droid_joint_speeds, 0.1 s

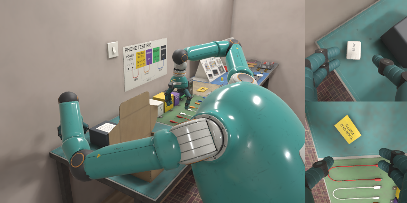R joints 132 95 -91 133 110 -85 64, 374 -256 171, 2 -1 -100, 100 0 2, 75, tips 0 -47 145, 12 45 146, -12 45 146. L joints 82 41 -27 79 60 -85 90, 685 131 90, 39 -32 -86, -62 -78 1, 53, tips 0 36 145, 12 -35 147, -12 -35 147. Torso joints 400. Base. Camera -161 790 630, 51 -78 -35, -84 -54 -1

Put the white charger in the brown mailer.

[0.00, -0.01, 0.00, 0.00, 0.00, 0.00, 0.00, 0.41, 0.000, 0.000, 0.000, 0.000, 0.000, 0.000, 0.000, 0.000, 0.000, -0.03, -0.05, -0.03, -0.10, -0.04, 0.09, -0.06, 0.57, 0.000, 0.000, 0.000, 0.000, 0.000, 0.000, 0.000, 0.000, 0.000, 0.000, 0.000, 0.000, 0.00]
